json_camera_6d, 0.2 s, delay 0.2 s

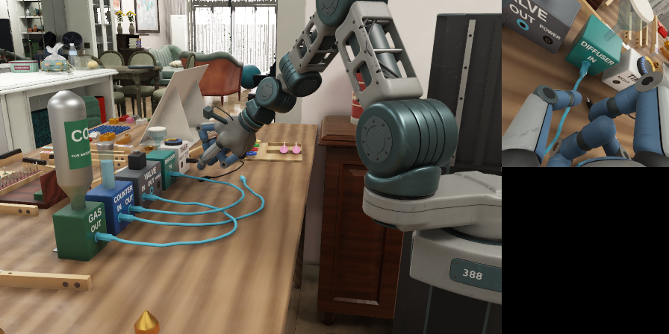R -111 -12 1105, -64 57 51, 46 -25 85, 21, tips 0 -20 157, 21 0 125, 0 20 157, 24 0 98. Base. Camera 380, 0 -96 -29
{"arm": {"position": [-0.111, -0.012, 1.105], "rotation": [-0.614, -0.783, 0.098, 0.458, -0.252, 0.852], "gripper": 0.021, "thumb": [0.000, -0.020, 0.157], "index": [0.021, 0.000, 0.125], "middle": [0.000, 0.020, 0.157], "ring": [0.024, 0.000, 0.098]}, "base": [0.000, 0.000, 0.000]}

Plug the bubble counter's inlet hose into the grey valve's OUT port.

{"arm": {"position": [-0.078, -0.012, 1.108], "rotation": [-0.501, -0.821, 0.276, 0.706, -0.202, 0.679], "gripper": 0.021, "thumb": [0.000, -0.020, 0.157], "index": [0.021, 0.000, 0.125], "middle": [0.000, 0.020, 0.157], "ring": [0.024, 0.000, 0.098]}, "base": [0.000, 0.000, 0.000]}
